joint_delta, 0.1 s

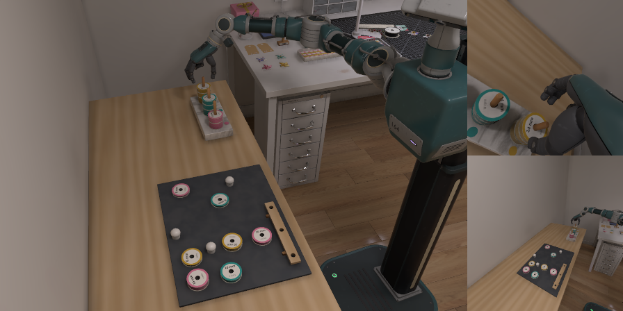R joints 49 86 -45 56 104 -58 -32, 471 -684 146, 0 0 -100, 100 -8 0, 62, tips 15 8 124, 24 84 125, 7 85 125, -10 42 59, -22 41 53. Torso joints 657. Base. Camera 825 700 948, -25 -72 -64, -94 34 -3

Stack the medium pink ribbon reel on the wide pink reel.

R493529497629455521626501t500499500i500501500m499501500r500499504l501499503 B500500500
